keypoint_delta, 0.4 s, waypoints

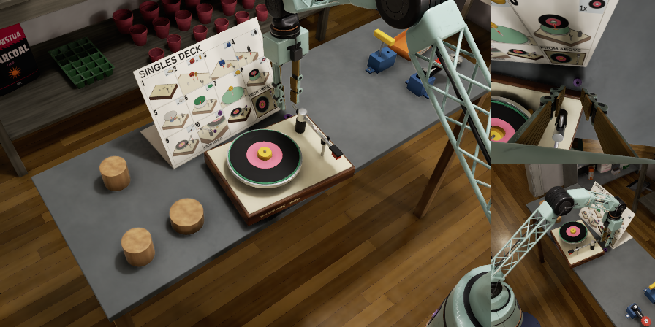R 152 1098 1205, 10 98 -15, 83 0 56, 43. Camera 1207, 1 76 64, 100 -1 0

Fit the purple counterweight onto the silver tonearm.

R522550493472504533481504537
